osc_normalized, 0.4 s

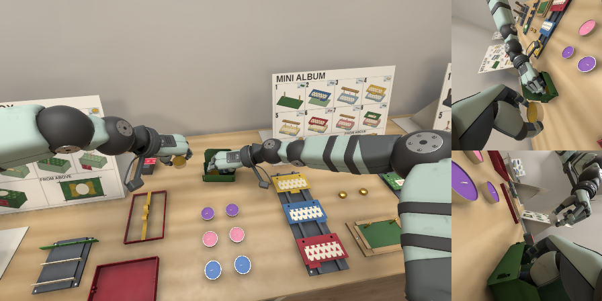R 524 32 26, 29 43 -86, -17 90 39, 17, tips 12 19 105, 13 59 106, 5 36 63, -8 34 56. L 479 128 130, 33 11 -94, -42 91 -4, 20, tips 13 -16 104, 13 -61 106, 5 -37 56, -8 -35 50. Base. Head 0 46. Camera 135 0 525, 69 0 -72, 0 -100 0

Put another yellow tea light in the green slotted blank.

[-0.022, -0.035, 0.205, -0.176, -0.012, -0.023, 0.59, 0.000, 0.000, 0.000, 0.000, 0.000, 0.000, 0.000, 0.000, 0.000, 0.000, 0.000, 0.000, 0.000, 0.000, 0.000, 0.000, 0.000, 0.000, 0.87, 0.000, 0.000, 0.000, 0.000, 0.000, 0.000, 0.000, 0.000, 0.000, 0.000, 0.000, 0.000, 0.000, 0.000, 0.000, 0.000, 0.000]
